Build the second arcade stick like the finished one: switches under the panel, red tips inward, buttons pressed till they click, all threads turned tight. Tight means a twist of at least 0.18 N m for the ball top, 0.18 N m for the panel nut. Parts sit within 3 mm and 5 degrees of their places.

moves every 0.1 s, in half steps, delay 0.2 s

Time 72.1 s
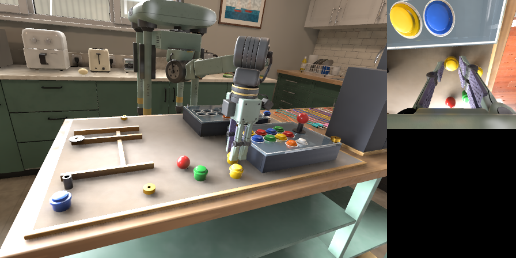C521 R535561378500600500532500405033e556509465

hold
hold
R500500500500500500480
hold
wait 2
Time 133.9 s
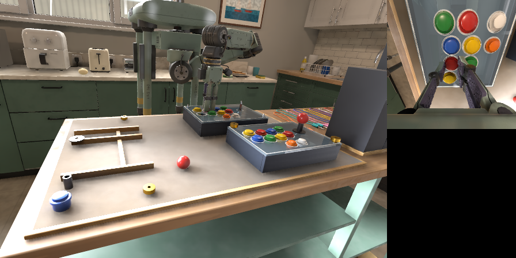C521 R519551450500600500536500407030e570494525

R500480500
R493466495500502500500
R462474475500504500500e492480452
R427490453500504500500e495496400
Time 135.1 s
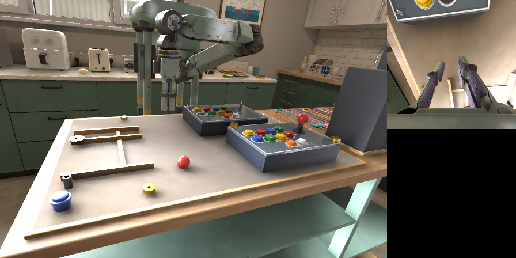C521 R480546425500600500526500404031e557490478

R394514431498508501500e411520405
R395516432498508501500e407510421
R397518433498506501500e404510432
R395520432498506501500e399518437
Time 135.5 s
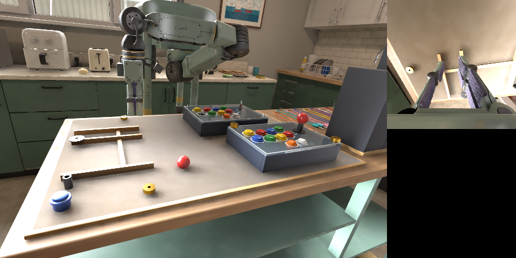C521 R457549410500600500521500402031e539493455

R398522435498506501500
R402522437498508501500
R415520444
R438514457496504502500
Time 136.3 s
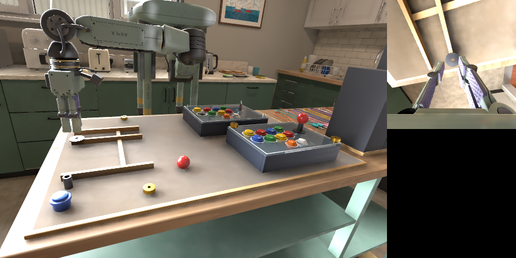C521 R423555389500600500514500401031e500500435

R502502499500502500517
R502512499500508500500
R503524496500512500500
R503528496500510500500
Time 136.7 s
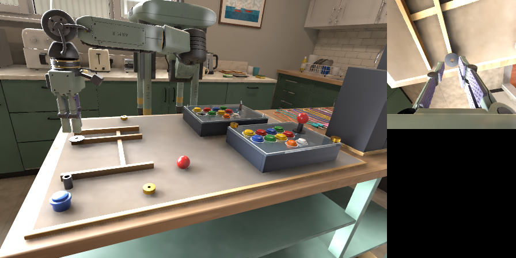C521 R423556389500600500512500401032e501500435

R502526499500506500500
R500522500
R501516497
hold
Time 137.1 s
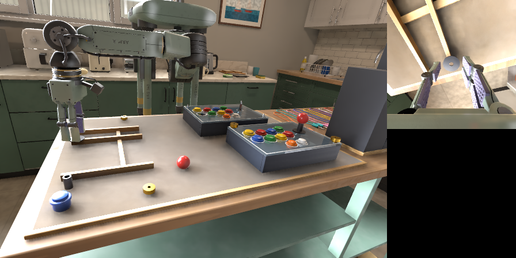C521 R423561389500600500506500400048e501503434

hold
hold
hold
R501500502500500500479
hold
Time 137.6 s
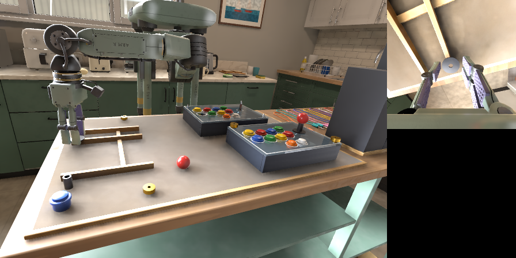C521 R423563388500600500506500400048e501504434

hold
hold
hold
hold
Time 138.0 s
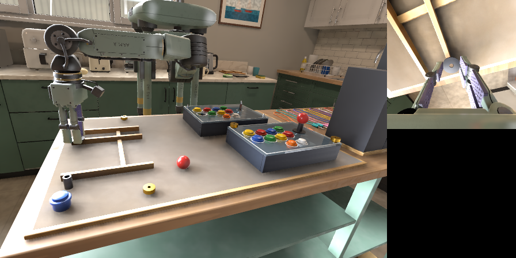C521 R424563388500600500506500400037e502504434

hold
hold
R500496500
R498476501
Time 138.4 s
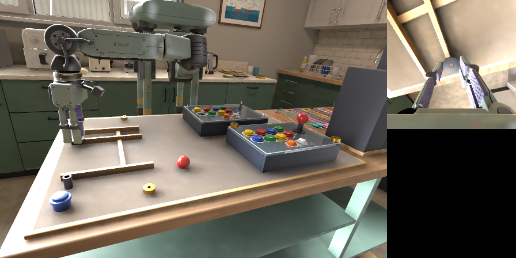C521 R424563388500600500506500400036e502504434

R506460503500506500500
R538464520500522500500
R573476538502540499500
R593478549502552499500e596496530
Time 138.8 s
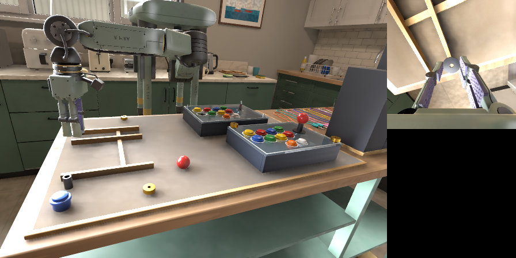C521 R427556390500600499498499400036e505501436

R601476556502560499500
R601478556502562499500
R604478557502562499500
R606480556502562499500
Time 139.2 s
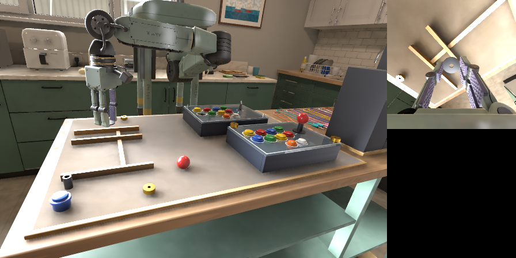C521 R448552402500600499457499410036e527500444

R606480556502560499500e593522561
R607482558502562499500
R607482558502562499500e584508582
R605484559502562499500e574498589
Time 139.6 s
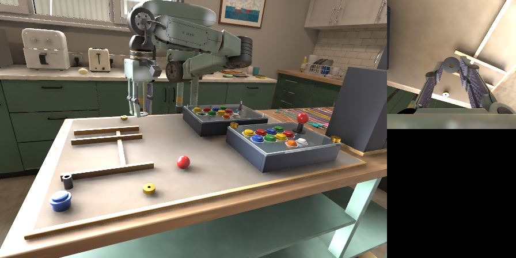C521 R468548413500600499425499434036e543502454

R607484558502564499500e572494602
R606486556502562499500e562498605
R607488558502562499500e553494614
R604490557502562499500e544488622
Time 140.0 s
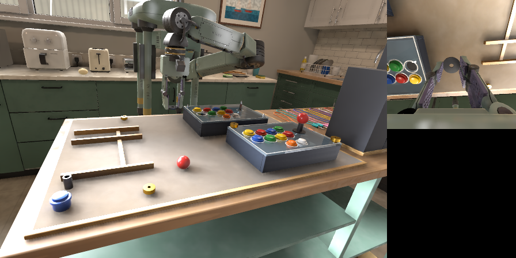C521 R491544425500600499403500475036e561503474

R604490557502562499500e532486626
R604490557502560499500e522492624
R604492557502560499500e514498622
R609494557502562499500e506498624
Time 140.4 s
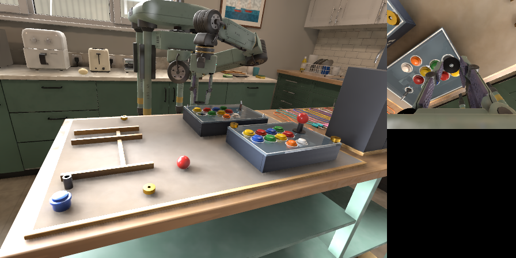C521 R514542438500600499402500521036e571502501

R606494556500562500500e496500614
R604494557500562500500e488498607
R603494555501560497500e481494599
R588496548501552497500e480496577
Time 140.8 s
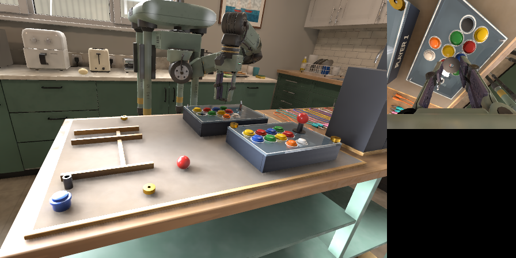C521 R540540452499600500426500568036e572502534

R564498533502538499500e485496552
R535500518500522500500e490496528
R512500505
R500500500
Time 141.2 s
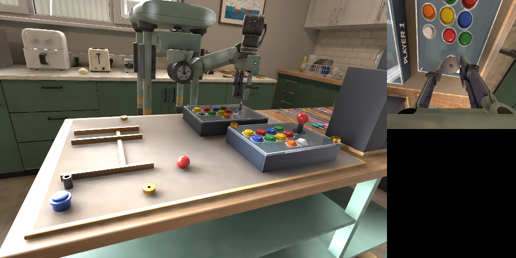C521 R554539460499600500449500586036e569501546

hold
hold
R499502498
R499510498
R499518498502500499500
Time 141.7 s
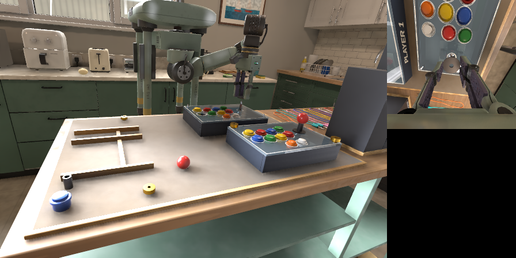C521 R554539460500600500449500586036e569501547

R500522500
R500526500
R500528500
R500528500
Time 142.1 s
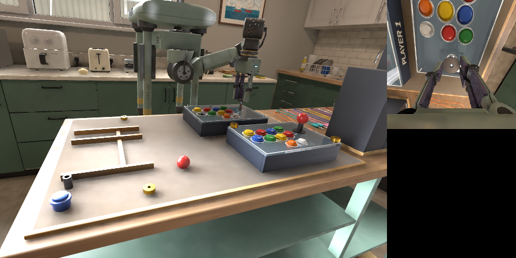C521 R554543460500600501449500586036e569502546

R500530500
R500528500
R500522500
R500512500
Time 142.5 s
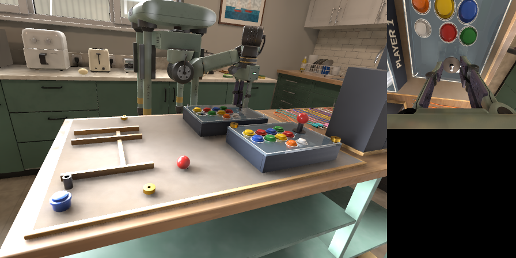C521 R554549460500600501449499586036e570506547

R500504500
hold
hold
R500500500500500500511
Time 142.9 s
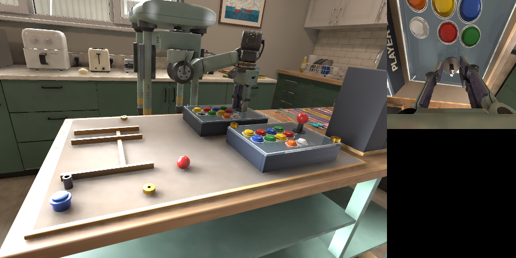C521 R554552460500600501449500586036e570507547

hold
hold
hold
hold
hold
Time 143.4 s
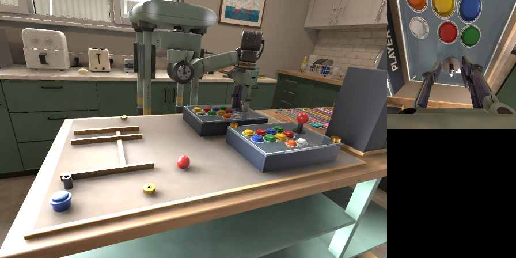C521 R554552460500600501449500586047e570507547

R500478500
R500438500
R489428481
R473454446
